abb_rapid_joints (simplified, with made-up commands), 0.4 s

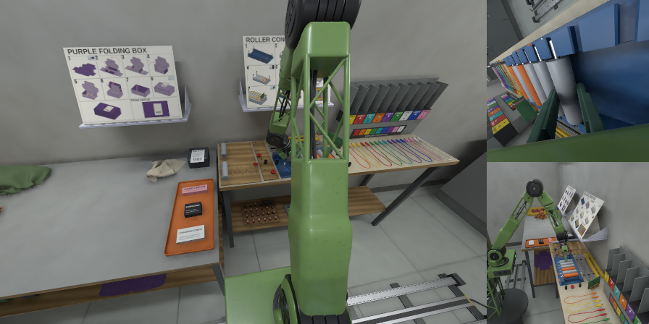R joints 7 33 128 -74 41 61, 663 -226 26, 0 -64 -77, 0 77 -64, 31. Torso joints 553. Base. Camera 23 182 627, 74 -11 -66, -15 -99 0
MoveAbsJ [6.8,33.0,128.1,-74.1,41.1,60.8], v10, fine, tool0;
g_MoveTo 30.9;
Set_torso [553.3];
Set_base [0.0,0.0,0.0];

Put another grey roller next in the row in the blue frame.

MoveAbsJ [6.6,32.8,128.1,-73.8,41.2,60.6], v10, fine, tool0;
g_MoveTo 41.8;
Set_base [0.0,0.1,0.0];
